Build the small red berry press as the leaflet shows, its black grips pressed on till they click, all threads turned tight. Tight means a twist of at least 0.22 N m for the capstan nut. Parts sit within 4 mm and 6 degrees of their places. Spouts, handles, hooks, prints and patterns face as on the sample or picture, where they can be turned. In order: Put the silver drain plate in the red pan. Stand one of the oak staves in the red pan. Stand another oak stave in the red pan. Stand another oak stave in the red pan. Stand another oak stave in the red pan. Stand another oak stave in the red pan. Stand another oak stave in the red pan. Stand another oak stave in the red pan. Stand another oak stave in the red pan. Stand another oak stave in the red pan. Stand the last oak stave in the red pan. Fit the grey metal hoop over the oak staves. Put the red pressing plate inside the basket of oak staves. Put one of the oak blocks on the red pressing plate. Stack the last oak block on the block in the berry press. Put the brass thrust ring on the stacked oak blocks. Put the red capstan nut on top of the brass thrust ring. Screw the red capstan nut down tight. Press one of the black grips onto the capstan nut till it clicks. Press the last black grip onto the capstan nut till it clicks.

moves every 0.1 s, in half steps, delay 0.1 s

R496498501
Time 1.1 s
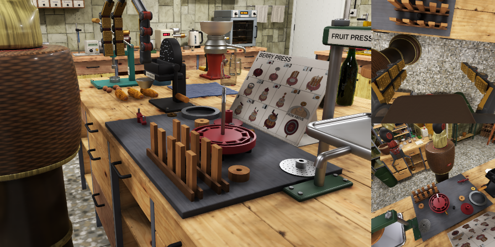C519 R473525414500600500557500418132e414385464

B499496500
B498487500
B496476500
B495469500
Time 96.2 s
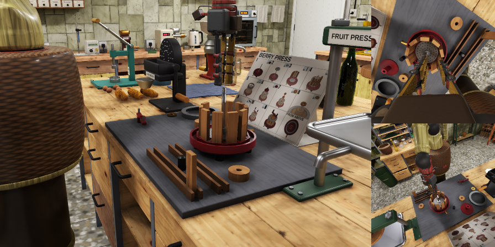C519 R525546476500600501444501417028e452401480

R454518384498532500500
R453510382498532500500
R453506382498532500500
R455500381498530500500
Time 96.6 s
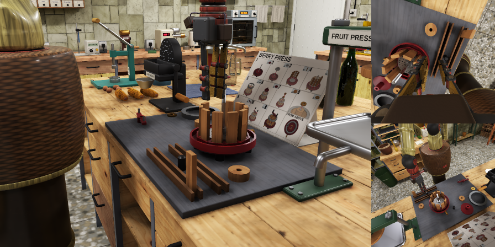C519 R517550452500600501428501431028e450401468

R455498381498530500500
R458510385498530500500
R459528393498528500500
R467560418498522502500
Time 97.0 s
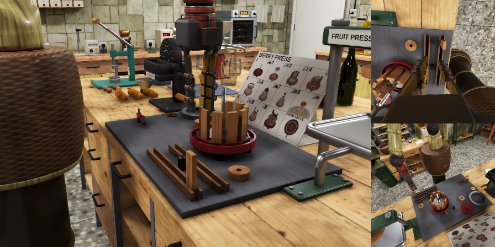C519 R508552429500600501415501448028e446401456

R480582446498514500500
R488578477
R495552495
R498520502
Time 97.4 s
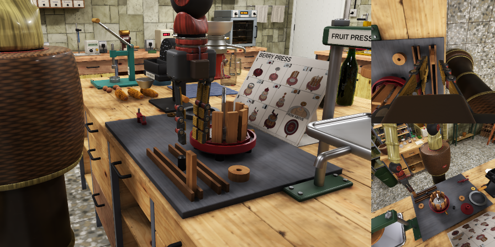C519 R505567418500600501410500456028e451410446

R496504503498500500500
hold
hold
R498498500
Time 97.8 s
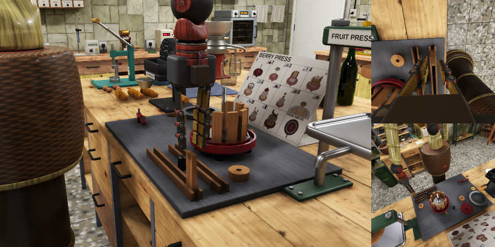C519 R505568419500600500410500456028e452412446

R498504500
R496514501
R496524501
R496528501
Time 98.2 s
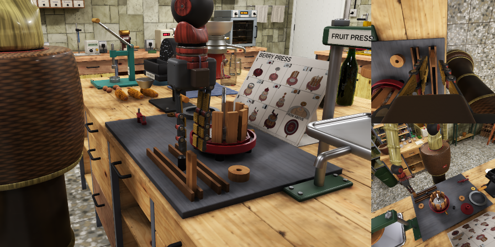C519 R505571419500600500410500456028e453415445

R496528501
R498524500
R498518500
hold
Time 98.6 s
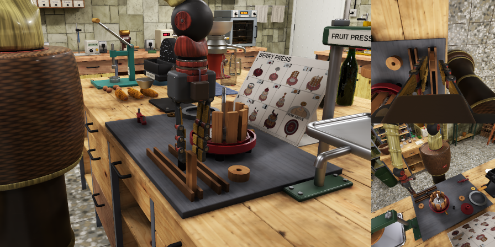C519 R505577419499600500410500456028e455418444

R496498503
hold
R496496501500498500472
hold
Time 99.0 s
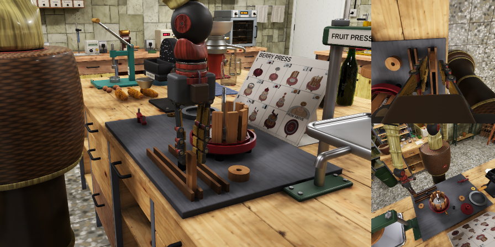C519 R505577419500600500410500455028e456419444

hold
hold
hold
hold
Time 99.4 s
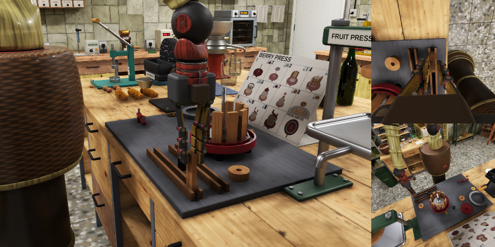C519 R505577419499600500411500455016e456419444

hold
hold
hold
hold
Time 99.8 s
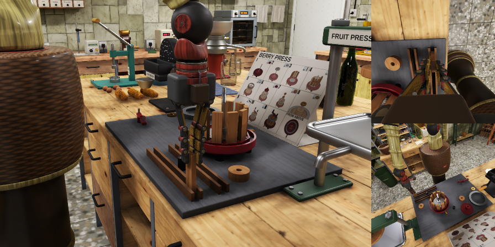C519 R505577419499600500411500455011e456419444

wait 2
R498488500
R498476500
R498458500
R497440505
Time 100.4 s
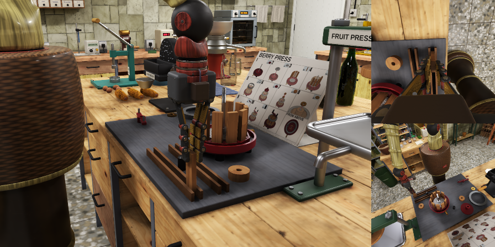C519 R505576419500600500411500455011e455417444

R501416520500490500500
R504402542500478500500
R511414573500468500500
R515438601502460500500
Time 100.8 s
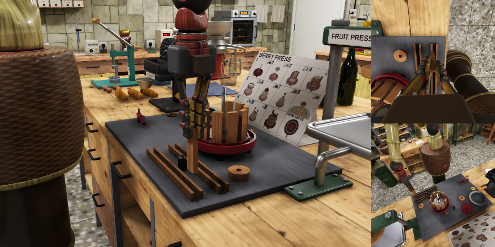C519 R505558424500600499416500446011e447404453

R518454617502456502500
R520458618502456502500
R520456618502456500500
R518456619502456500500
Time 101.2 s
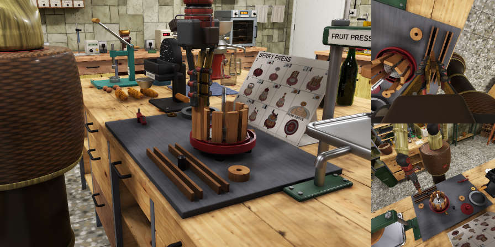C519 R509550444500600499432499427011e446399463

R520450616502456500500
R522448614502454500500
R525440611502454500500
R525438608502456500500
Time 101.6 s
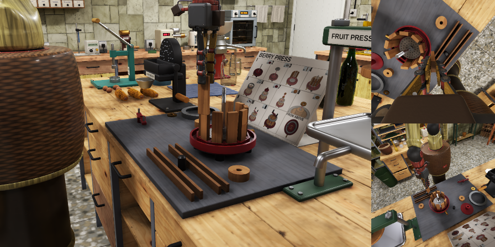C519 R514541468500600499458499409011e443395476

R528434603502456500500
R528436601502456500500
R527462599502452502500
R526498591502452500500
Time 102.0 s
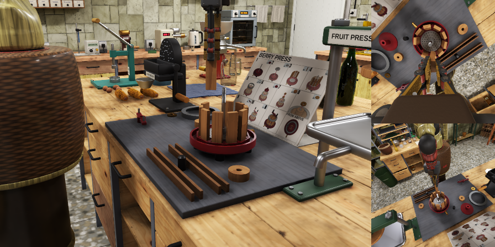C519 R520529489500600499488499401011e440391485

R518546564502460500500
R509578535502470500500
R500600512502480500500
R498602500502486498500
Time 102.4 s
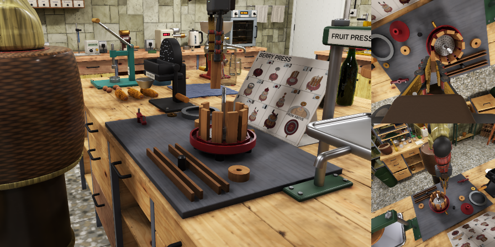C519 R524535503499600500516500401011e446396492

R495602497500488498500
R496596499500488498500
R496576501500490498500
R496550501500492498500
